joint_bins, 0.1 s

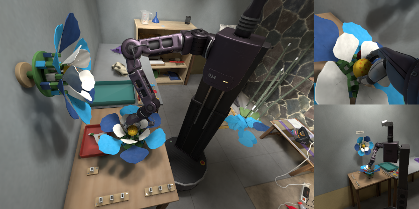R joints 85 44 -140 113 -149 73 -34, 422 -259 160, 0 -1 -100, 68 -73 0, 47, tips 13 9 105, 20 69 105, 5 69 105, -9 36 47, -18 35 43. Torso joints 844. Base. Camera 742 70 809, -61 -37 -70, -60 80 10

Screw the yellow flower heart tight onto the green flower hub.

127 128 128 126 127 126 128 99 128 128 128 128 127 128 128 128 128 128 128 128 128 128 128 128 128 128 128
